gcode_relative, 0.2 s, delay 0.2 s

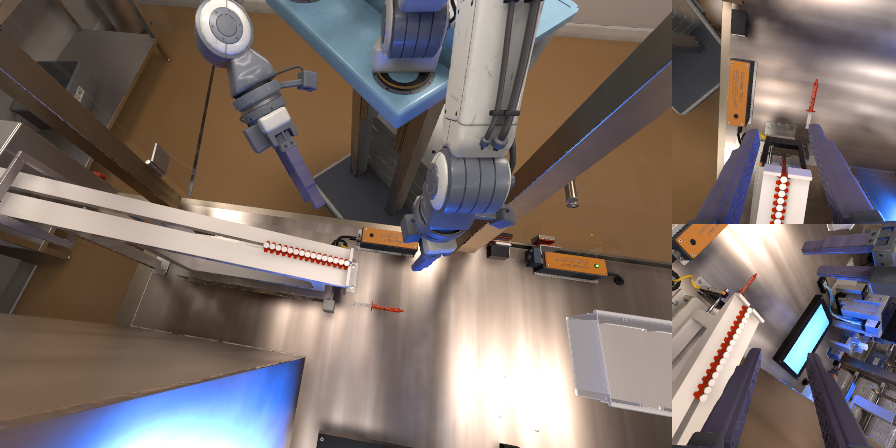R 615 336 356, 2 71 -70, 2 70 71, 43. L 510 493 270, -1 -1 -100, 52 86 -1, 47. Camera 706 549 785, -20 -32 -92, -81 59 -3

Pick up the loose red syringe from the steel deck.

T1 G91 G1 X4.2 Y15.5 Z-7.5 A3.0 B-0.3 C0.2 S43.0
T2 G91 G1 X15.0 Y12.6 Z-39.7 A0.0 B-0.1 C-4.2 S44.0
